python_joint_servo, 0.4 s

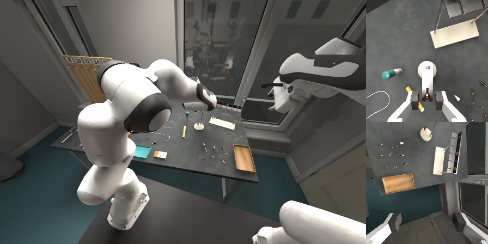R joints -11 -25 18 130 26 58 86, 536 -241 392, 26 27 -92, 96 -3 27, 80. L joints -96 -19 120 126 38 24 -28, 631 118 196, 38 -17 -91, -41 -91 0, 24. Camera -84 24 721, 71 22 -67, 29 -96 0
right.servo_j([-0.196, -0.429, 0.322, 2.272, 0.446, 1.010, 1.496])
right.gripper.move(0.080)
left.servo_j([-1.681, -0.333, 2.089, 2.191, 0.670, 0.421, -0.490])
left.gripper.move(0.024)

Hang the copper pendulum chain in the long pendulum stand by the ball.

left.gripper.move(0.000)
